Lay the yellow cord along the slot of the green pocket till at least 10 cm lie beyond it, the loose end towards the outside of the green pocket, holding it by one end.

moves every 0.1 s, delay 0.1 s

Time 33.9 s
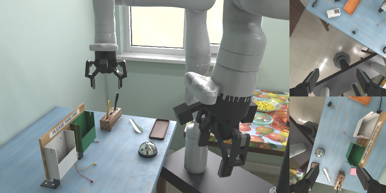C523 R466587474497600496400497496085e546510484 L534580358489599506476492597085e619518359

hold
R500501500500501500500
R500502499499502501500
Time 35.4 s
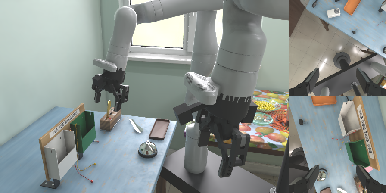C523 R465603468474596491419483556085e560510493 L534580358490599506476492597085e619518359

R499515496496517506500
R499515496496518507460e512501499
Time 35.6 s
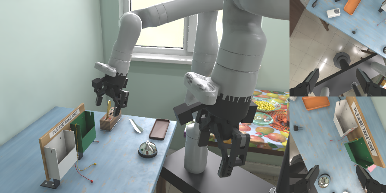C523 R465607467469595491427482566085e562510494 L534580358490599506476492597085e619518359

R499515496496517506460e510501495
R500514497496516506460e508500495
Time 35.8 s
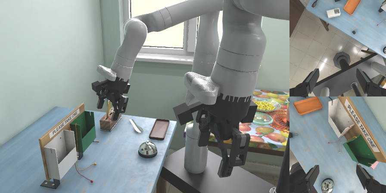C523 R465610466464593493438481576085e564510494 L534580358490599506476492597085e619518359

R499514498496515505500e505500495
R499512498497514505500e503500495
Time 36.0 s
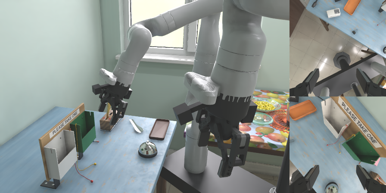C523 R464613466459591495448482583085e566510493 L534580358490599506476492597085e619518359

R499512498497513504460e501500495
R499511498497512504460e500500495
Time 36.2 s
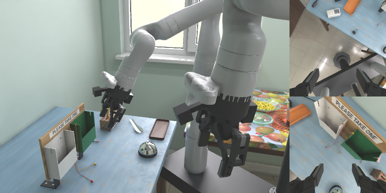C523 R464615465457590497456482588069e566510491 L534580358490599506476492597085e619518359

R499510499498511504468e499500495
R499509500498510504500e498500496
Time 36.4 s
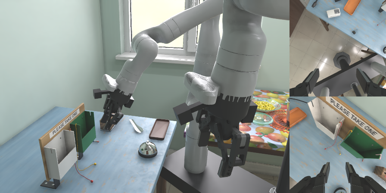C523 R464618465453588499467483593033e566510490 L534580358490599506476492597085e619518359

R499508500498510503500e496500496
R498507500498509503500e495499496
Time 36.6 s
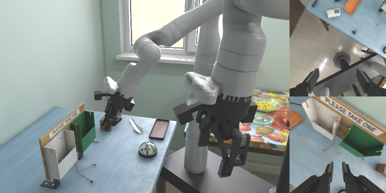C523 R463620465451587502475484595022e565510489 L534580358490599506476492597085e619518359

R499507499498508503500
R499507500498507502500
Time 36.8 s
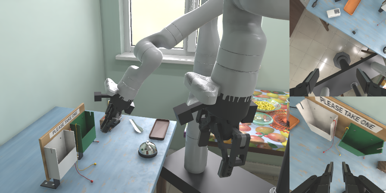C523 R463622465449586504481485597022e564510488 L534580358490599506476492597085e619518359

R499506500498507502500
R499507500498508503500
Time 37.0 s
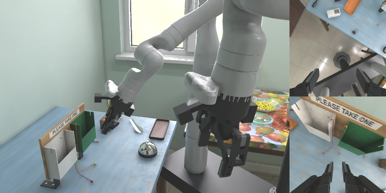C523 R463623464448586504485486598022e562510488 L534580358490599506476492597085e619518359

R499506500499508503500
R499506500499507502500
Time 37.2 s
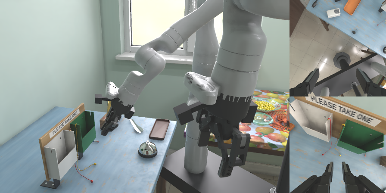C523 R462625464447584507493488599022e561509488 L534580358490599506476492597085e619518359

R499507500498507502500
R499506500498507503500
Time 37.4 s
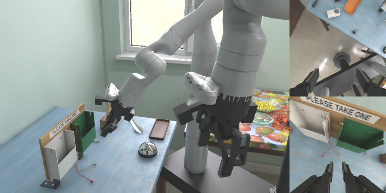C523 R462626465446584509499489599022e558509489 L534580358489599506476492597085e619518359

R499507500499507502500
R498509501499506502500
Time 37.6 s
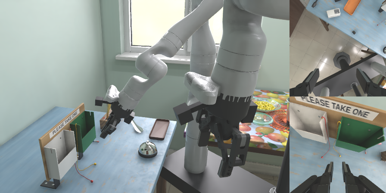C523 R462627465445583510503490599022e556509489 L534580358489599506476492597085e619518359

R497511502499506502500
R497511502499506502500e478501503
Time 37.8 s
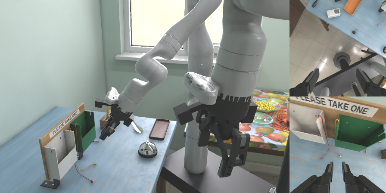C523 R461630465445582513509491599022e552509489 L534580358489599506476492597085e619518359

R496511501498505502500
R497511502498506502500
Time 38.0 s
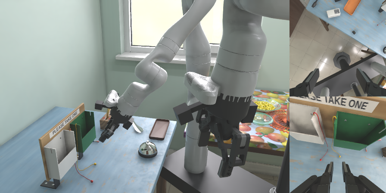C523 R461632465444582514514492599022e547509489 L534580358489599506476492597085e619518359

R497514502499506502500
R495516504499506502500
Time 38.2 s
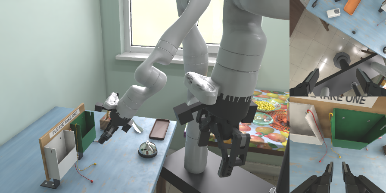C523 R460635466444581515518494598022e542510489 L534580358489599506476492597085e619518359

R493518505499505502500
R493518504499505502500
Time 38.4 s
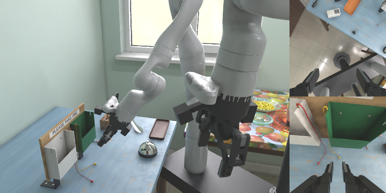C523 R459639467443580517523495597022e536511489 L534580358489599506476492597085e619518359

R494519505499506502500
R493520506498506502500
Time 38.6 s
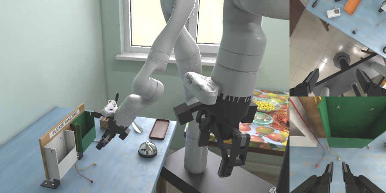C523 R457643468443580519527496596022e529512488 L534580358489599506476492597085e619518359

R492521507498506503500
R492520507499506502500
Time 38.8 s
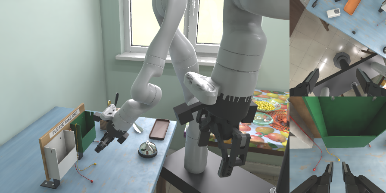C523 R455647469443579520531498595022e521514486 L534580358489599506476492597085e619518359

R494515505499504502500
R496508503499502501500
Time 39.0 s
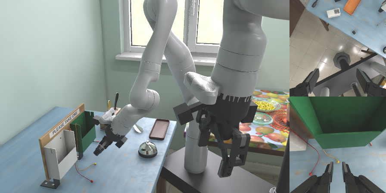C523 R453652470442579522535499594022e514517484 L534580358489599506476492597085e619518359

R500503501500501500500
hold
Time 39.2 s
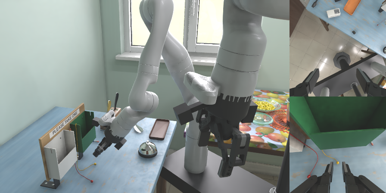C523 R453653471442579522536500593022e511519484 L534580358489599506476492597085e619518359

hold
hold
R498502501
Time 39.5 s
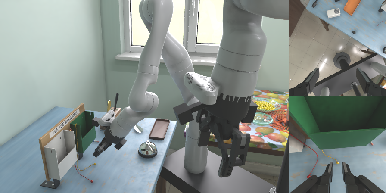C523 R453653471442578523537500593022e510519484 L534580358489599506476492597085e619518359

R496506502e488506502
R494512503
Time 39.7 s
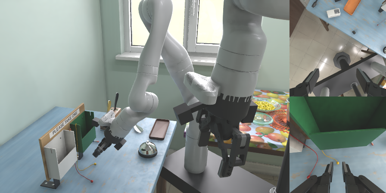C523 R453654471442578523537500593022e510519484 L534580358490599506476492597085e619518359

R492516502
R492517502
